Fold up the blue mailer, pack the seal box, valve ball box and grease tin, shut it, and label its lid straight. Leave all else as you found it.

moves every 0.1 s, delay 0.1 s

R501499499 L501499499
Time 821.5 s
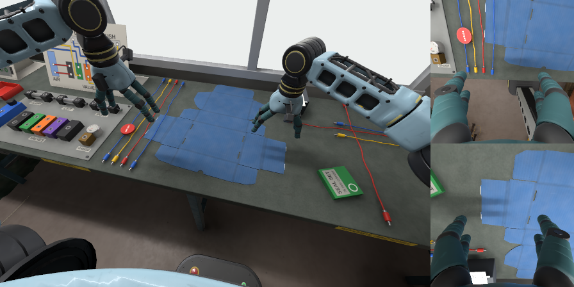C552 R546600346500600500402500520112t519434631i519566631m481566631r481434631e590554284 L440578342500600500598500480112t519566631i519434631m481434631r481566631e387535288 E511552

R501497499 L501496499
R500490499e499491501 L501489499e501490501
R500481499e499482501 L500481498e501482501
R500473498e499476501 L500474498e501476501
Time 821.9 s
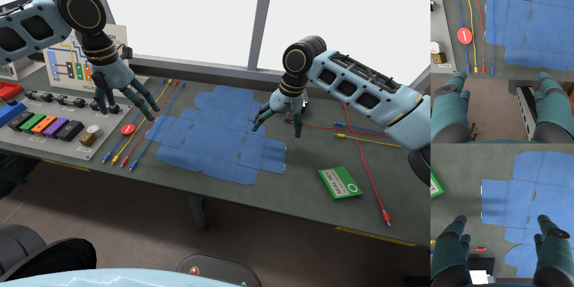C552 R546600346500600500402500520112t519434631i519566631m481566631r481434631e590554284 L440577342500600500598500480112t519566631i519434631m481434631r481566631e387535288 E511552

R501472498e499476501 L500473498e501476502
R501476499e499476500 L501475499e501475502
R501484499e499481500 L501484499e501480501
hold
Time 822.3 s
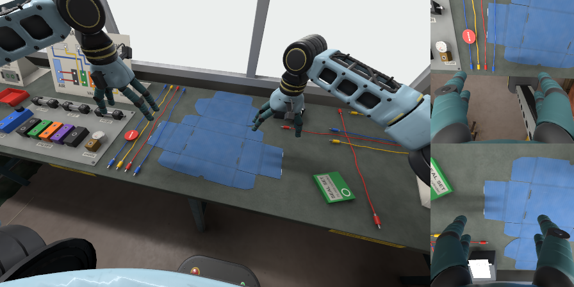C552 R546600346500600500402500520112t519434631i519566631m481566631r481434631e590555284 L440577342500600500598500480112t519566631i519434631m481434631r481566631e387536288 E511552

hold
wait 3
L501499499
L502501501502503501500
L503505504504508502500
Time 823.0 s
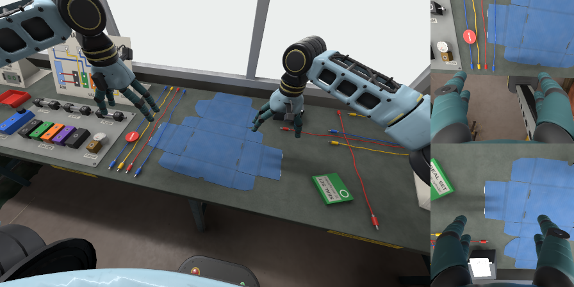C552 R546600346500600500402500520112t519434631i519566631m481566631r481434631e590553284 L440578342500600500598500480112t519566631i519434631m481434631r481566631e387535288 E511552

L505510508507514504500
L508514513509521505500
L511518517512529507500
L515521519515537510500
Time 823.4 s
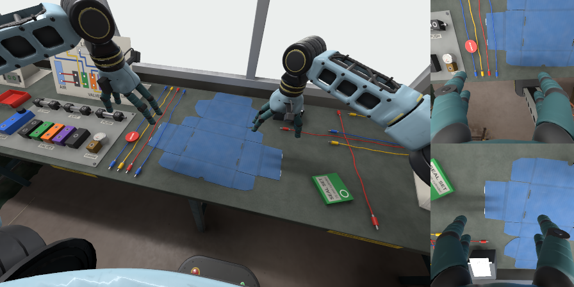C552 R546600346500600500402500520112t519434631i519566631m481566631r481434631e590553284 L442581346497600507593506465112t519566631i519434631m481434631r481566631e388535290 E511552

L520523521517545512500e507500509
L528524521519553515500
L536525520521561518500
L548524518525569520500
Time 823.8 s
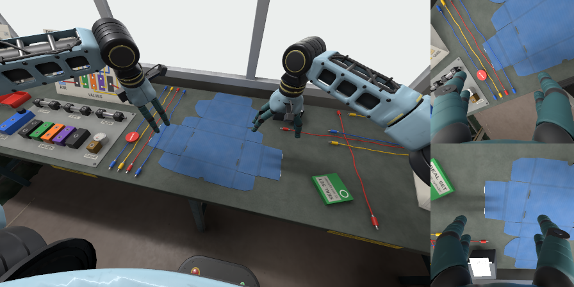C552 R546600346500600500402500520112t519434631i519566631m481566631r481434631e590553284 L448590354492595529561528426112t519566631i519434631m481434631r481566631e391536293 E511552

L560518517531572517500
L566504517537564507500e499512503
L561484516539548490500e492510494
L550467511535534473500e482512484
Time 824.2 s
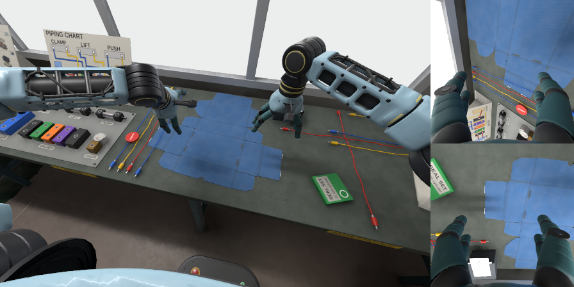C552 R546600346500600500402500520112t519434631i519566631m481566631r481434631e590554284 L468597362513578561482563424112t519566631i519434631m481434631r481566631e393539297 E511552

L539458499526529464500e478516478
L530460481518531464500e476517474
L522469462511537470500e476517471
L516482450509543483500e480514475
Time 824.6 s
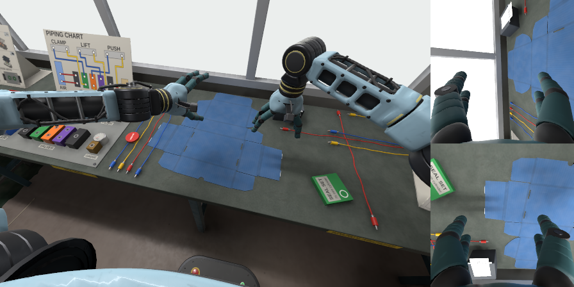C552 R546600346500600500402500520112t519434631i519566631m481566631r481434631e590554284 L486583364562539568488591460112t519566631i519434631m481434631r481566631e387543290 E511552

L509493452515548499500e489512486
L504500466529551515500
L498502485544553524500
L493504497553555527500e521495529
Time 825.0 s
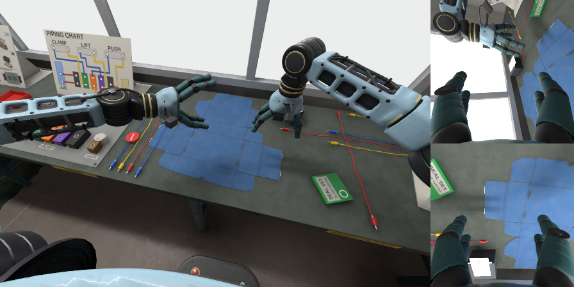C552 R546601346500600500402500520112t519434631i519566631m481566631r481434631e590554285 L491578348593525529478597488112t519566631i519434631m481434631r481566631e382548285 E511552

L485512498555558528500e524498531
L474526492551559532500e522501527
L463539487543555536500e518500520
L455544489535548539500e513500514
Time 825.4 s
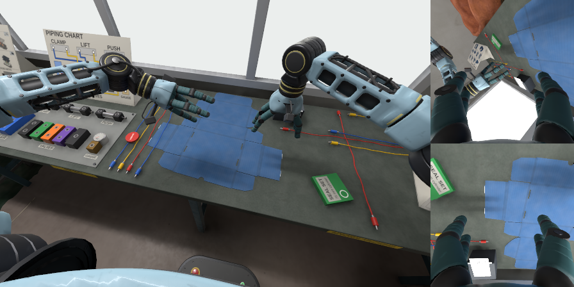C552 R546600346500600500402500520112t519434631i519566631m481566631r481434631e590554284 L486584344584552488469566569112t519566631i519434631m481434631r481566631e389546293 E511552

L450540496529540539500e510500510
L449530505525533537500e509500509
L450521511521528535500e507501507
L454512514518523533500e507501507
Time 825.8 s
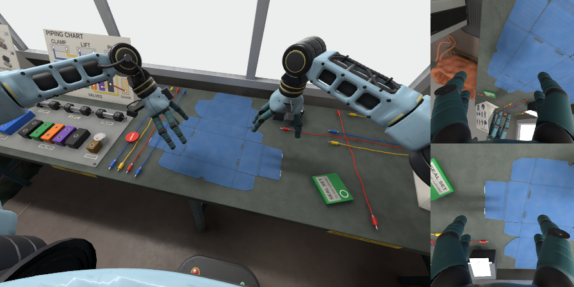C552 R546600346500600500402500520112t519434631i519566631m481566631r481434631e590553284 L468599343541589482496522597112t519566631i519434631m481434631r481566631e392546297 E511552

L459505515515519530500e506501506
L465499515513515525500e506502506
L471496513510511521500e504502504
L478495510508508517500e504502504
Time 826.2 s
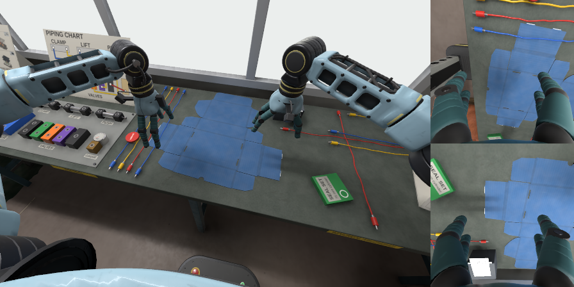C552 R546600346500600500402500520112t519434631i519566631m481566631r481434631e590554284 L451603349504600495517504598112t519566631i519434631m481434631r481566631e394547298 E511552

L485495507505505512500
L492497503503503507500
L497498501
hold
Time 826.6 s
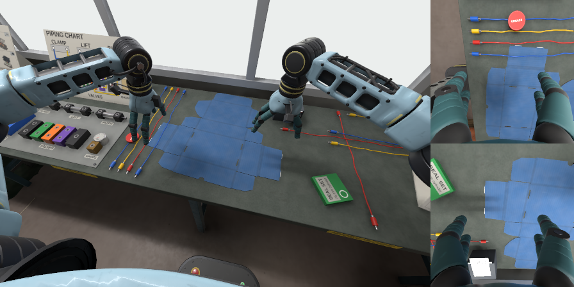C552 R546601346500600500402500520112t519434631i519566631m481566631r481434631e590554284 L445602352488599502524501597112t519566631i519434631m481434631r481566631e394548299 E511552

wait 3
L501499498
L501498497
hold
hold
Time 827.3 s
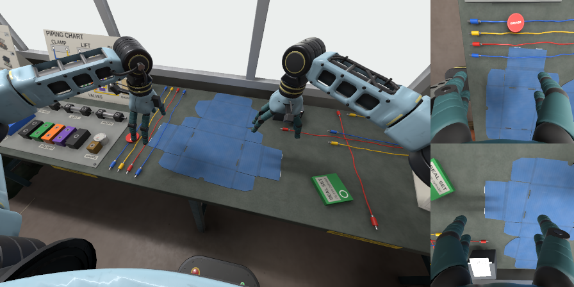C552 R546601346500600500402500520112t519434631i519566631m481566631r481434631e590554284 L444601352487599503525500597112t519566631i519434631m481434631r481566631e394548299 E511552

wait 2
Lt500503499i500497499m500497499r500503499
Lt500512494i500488494m500488494r500512494
Lt500522487i500478487m500478487r500522487
Lt500524484i500476484m500476484r500524484
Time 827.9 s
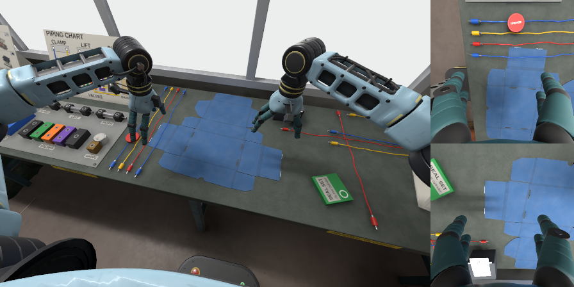C552 R546601346500600500402500520112t519434631i519566631m481566631r481434631e590554284 L444601352487599503525500597112t519573628i519428628m481428628r481572628e394548299 E511552

Lt500517487i500481486m500481486r500518486
hold
hold
hold
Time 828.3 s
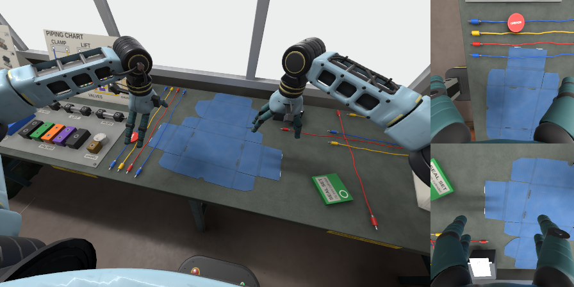C552 R546601346500600500402500520112t519434631i519566631m481566631r481434631e590554284 L444601352487599503525500597112t519594613i519406614m481406614r481591616e394548299 E511552

R485510499500501500500 L496514511r500504497
R469521499500503500500 L491529523
R458529499500504500500 L487539532
R456529499501504500500 L485542534501499500500
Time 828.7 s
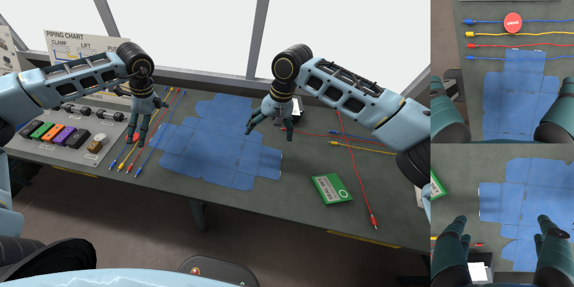C552 R539605346500600499402500522112t519434631i519566631m481566631r481434631e587555286 L442608357487599502524501597112t519594613i519405613m481405613r481594613e395549301 E511552

R456529498501504500500 L486541533
R457528498501504501500 L487540532
R457529498501503501500 L487540532
R459529499501503501500 L488538531
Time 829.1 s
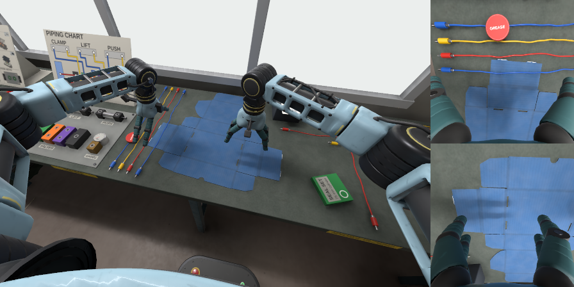C552 R523616346500600500404501527112t519434631i519566631m481566631r481434631e576561290 L438623370487599502524501597112t519594613i519405613m481405613r481595613e402555305 E511552

R467534499 L491526521
R477537498501502500500 L496512510
R489527498
hold
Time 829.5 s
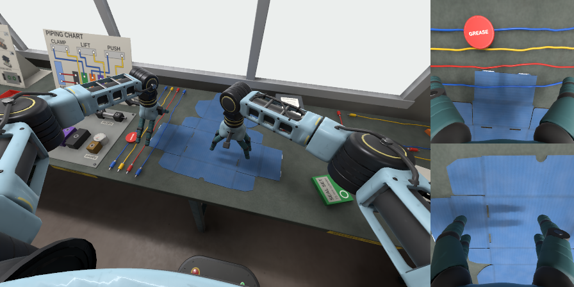C552 R512627346501600500405501530112t519434631i519566631m481566631r481434631e565566291 L435632376487599502524501597112t519594613i519405613m481405613r481595613e408559308 E511552

hold
R501500498500500501500
hold
R500502499 L500501499
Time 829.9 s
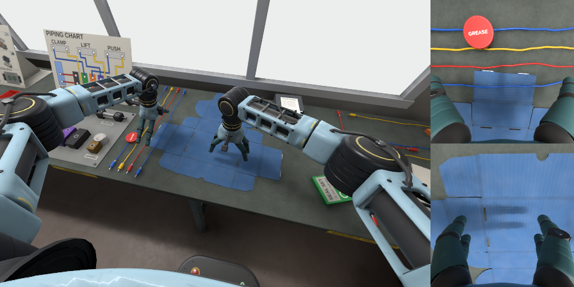C552 R511631346500600500405500530112t519434631i519566631m481566631r481434631e564568291 L435632377487599503524500597112t519594613i519405613m481405613r481595613e408559308 E511552

R500512499 L500509499
R499524499 L500519499
R499527499 L501525499
R500523499 L501526500
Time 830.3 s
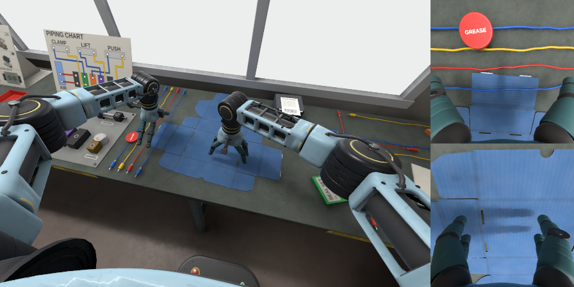C552 R510636346500600500405500530112t519434631i519566631m481566631r481434631e562570290 L435636377487599503524500597112t519594613i519405613m481405613r481595613e409561309 E511552

R501513499501501500500 L500521499
R502505498 L500515498
R508500497501499500500e507497501 L501508498
R516500496500498500500
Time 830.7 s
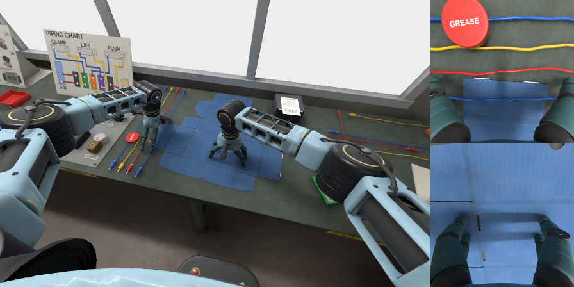C552 R510641346500600500405500531112t519434631i519566631m481566631r481434631e561573290 L435644377487599503524500597112t519594613i519405613m481405613r481595613e412565309 E511552

R521500495500498500500
R523500494500498500500 L501499499
R522500494500497500500
R521500493499496500500 Lm500501500
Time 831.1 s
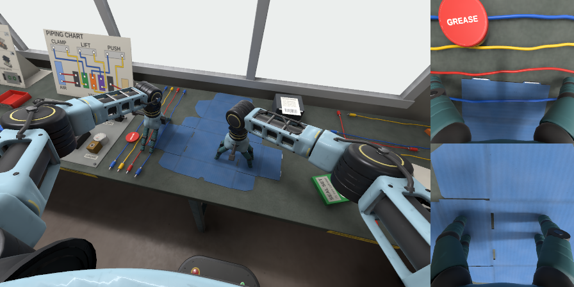C552 R516641345500600501404500529112t519434631i519566631m481566631r481434631e568572289 L435644377487599503524500597112t519594613i519405613m481405612r481595613e412565309 E511552

R519500489499496500500 Lr500499500
R517500485500495500500
R512500481500496500500 Lm500499499
R506500478500496500500
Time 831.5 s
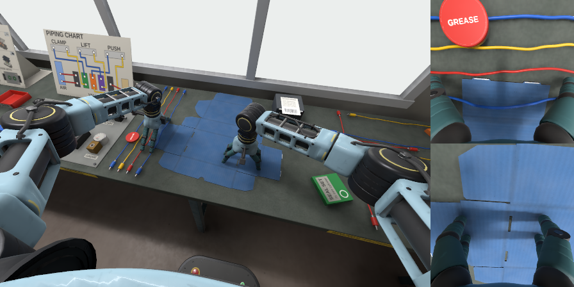C552 R524641341500600501403500523112t519434631i519566631m481566631r481434631e576572287 L435644377487599503524500597112t519594613i519405613m481408615r481593614e412565309 E511552

R502500476 Lr500502498
R501500476499498500500 Lm500498498r500503497
R501500483 Lm500498498
Lm500497497r500504496
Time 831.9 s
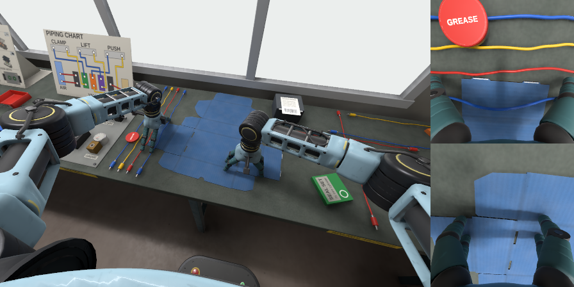C552 R525641333500600501402500519112t519434631i519566631m481566631r481434631e582572285 L435644378487599504524500597112t519594613i519405613m481407614r481592615e411565309 E511552

hold
Lr500504496
Lr500505496
Ri500499500
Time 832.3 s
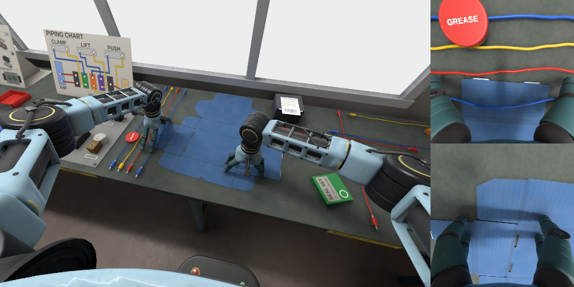C552 R525641332500600500402500519112t519434631i519566631m481566631r481434631e583573284 L435644377487599504524500597112t519594613i519405613m481406613r481593614e411565309 E511552

hold
Lm500497497r500499501
Lr500498502
Ri500499501
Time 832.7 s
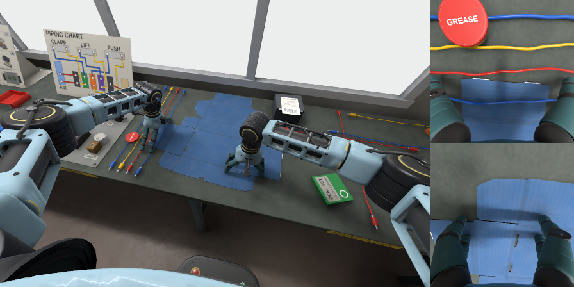C552 R525641332500600500402500519112t519434631i519566631m481566631r481434631e583573284 L434644377487599503524500597112t519594613i519405613m481405613r481597611e412565309 E511552

Lm500498498r500498501
Lm500501500r500499501
Lm500501501
hold
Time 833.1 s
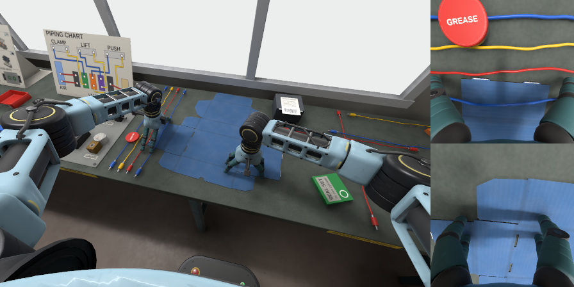C552 R525641332500600500402500519112t519434631i519566631m481566631r481434631e583573284 L435644377487599503524500597112t519594613i519405613m481406613r481594613e412565309 E511552

hold
hold
hold
R493495506500501500500
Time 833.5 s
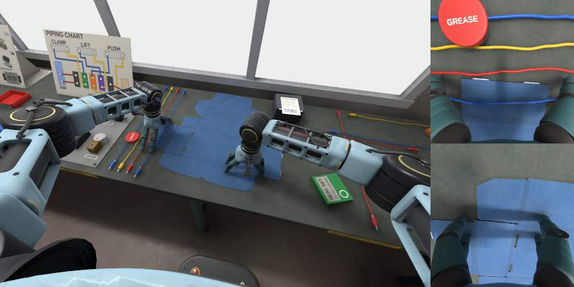C552 R525641332500600500402500519112t519434631i519566631m481566631r481434631e583573284 L435644377487599503524500597112t519594613i519405613m481405613r481595612e412565309 E511552

R486490514500502500500 L500500499
R479490522500504500500
R477494525501507500500i500500499
R477498526501508500500
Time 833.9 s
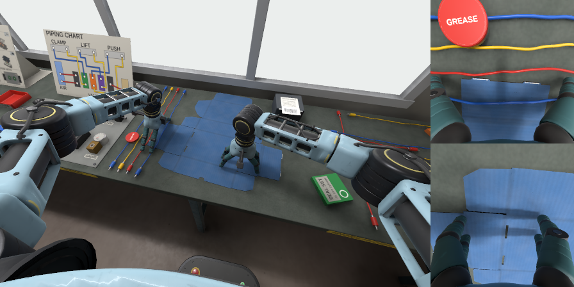C552 R519638338500600499403500523112t519434631i519565632m481566631r481434631e577572287 L434644377487599503524500597112t519594613i519405613m481405613r481595612e412565309 E511552

R479501523501507500500
R486507515501505500500i500501500
R494512506 Lr500499501
R499510501
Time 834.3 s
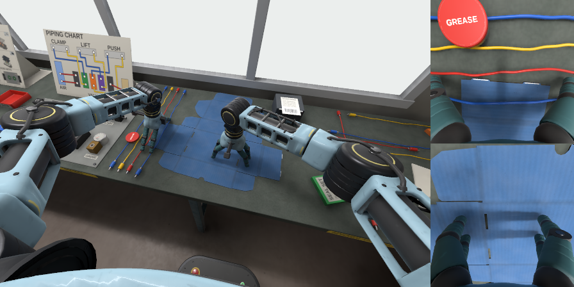C552 R513639345500600499405501530112t519434631i519566631m481566631r481434631e564572290 L435645377487599503524500597112t519594613i519405613m481405612r481595612e412565309 E511552

R502505499
R507502498501499500500e506498500
R513502497500498500500
R517502496
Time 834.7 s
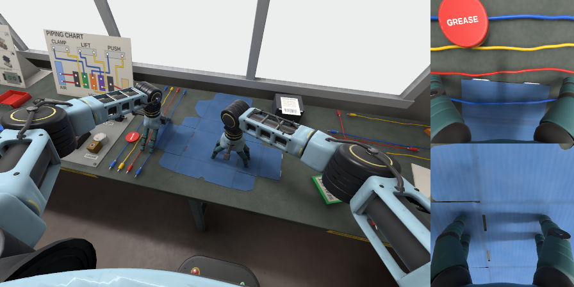C552 R514641346500600501405500530112t519434631i519568630m481567631r481434631e564572290 L435644378487599503524500597112t519594613i519405613m481405612r481595613e412565309 E511552

R519502495500498500500i500498501m500498501
R519502495500498500500i500497501
R519502495500498500500 Lr500498501
R519502495500498500500i500496501m500497501
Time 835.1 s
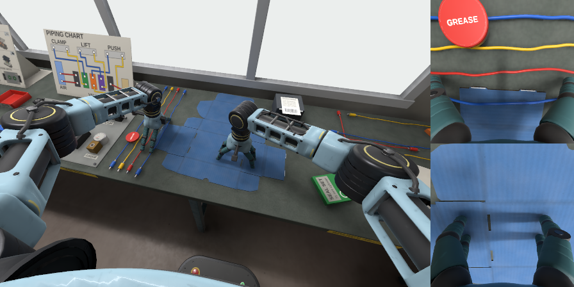C552 R519641344500600500404500528112t519434631i519568630m481568631r481434631e570572289 L435644378487599503524500597112t519594613i519405613m481405612r481595613e412565309 E511552

R518502496500498500500 Lm500501501
R513502497m500497501 Lr500500499
R508502498m500497501
Ri500497502 Lr500502498
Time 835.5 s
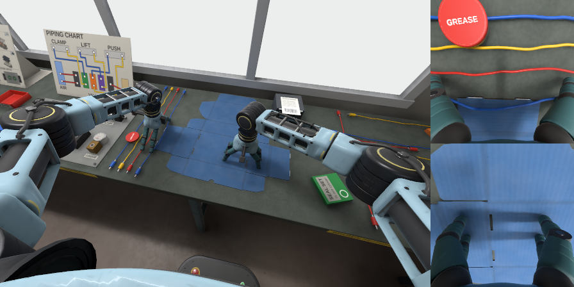C552 R524641344500600501403500526112t519434631i519566631m481567631r481434631e575572288 L435644378487599504524499597112t519594613i519405613m481405612r481592615e412565309 E511552

Rm500497501 Lr500503497
Lr500504496
Rr500499500 Lr500504496
hold
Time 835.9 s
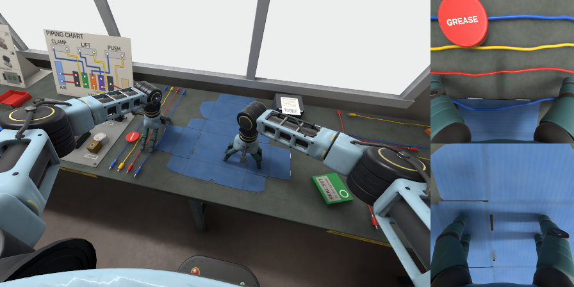C552 R524641344500600501403500526112t519434631i519566631m481566631r481434631e576572288 L435644378487599504524499597112t519594613i519405613m481405613r481592615e412565309 E511552

Rt500499500 Lr500505496
Lr500505495
R502503499
R502504499i500497501 L501500499m500502501r500499500
